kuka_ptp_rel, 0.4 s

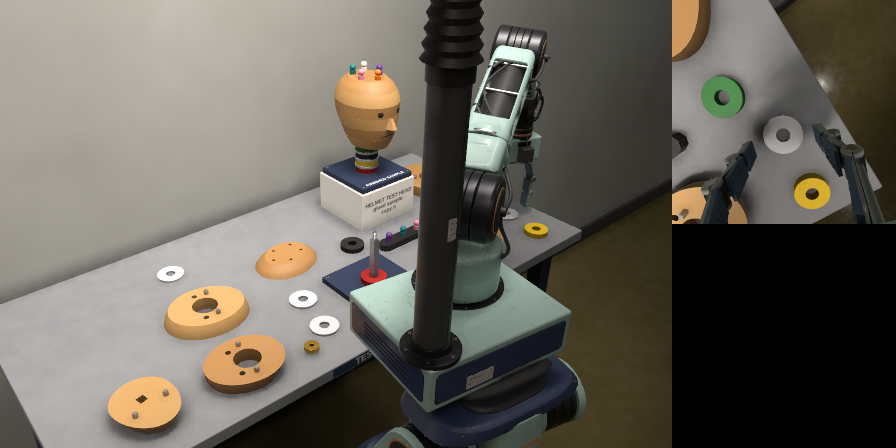R joints 54 61 5 65 -5 54 -39, 426 -492 40, 0 1 -100, -17 -98 -1, 82. Torso joints 341. Base. Camera -663 608 851, 76 -42 -50, -49 -87 -1

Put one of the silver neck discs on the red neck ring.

PTP_REL {A1 -0.23, A2 1.57, A3 -0.11, A4 -0.59, A5 -0.02, A6 -1.01, A7 0.15}
